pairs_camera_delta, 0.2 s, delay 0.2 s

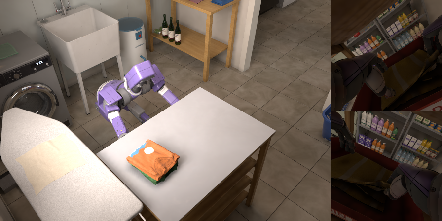R 175 375 1911, 28 68 68, 67 36 -65, 1, tips 11 40 122, 16 57 125, 4 56 124, -13 52 122. L 287 273 1964, 24 87 42, -63 -19 76, 62, tips 15 -8 124, 21 -85 125, 4 -85 125, -13 -86 122. Base. Camera 2102, -3 -74 -67

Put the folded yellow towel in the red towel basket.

R: position x=-5 y=-6 z=+3 rotation rx=+0.0 ry=+0.0 rz=+0.0 grip=-1 thumb thumb_x=+8 thumb_y=+29 thumb_z=-15 index index_x=+4 index_y=-21 index_z=-9 middle middle_x=+1 middle_y=-9 middle_z=-4 ring ring_x=+0 ring_y=-1 ring_z=+0 | L: grip=+1 thumb thumb_x=+0 thumb_y=+0 thumb_z=+0 index index_x=+0 index_y=+0 index_z=+0 middle middle_x=+0 middle_y=+0 middle_z=+0 ring ring_x=+0 ring_y=+0 ring_z=+0 | base forward=+0 left=+0 turn_left=+0.0
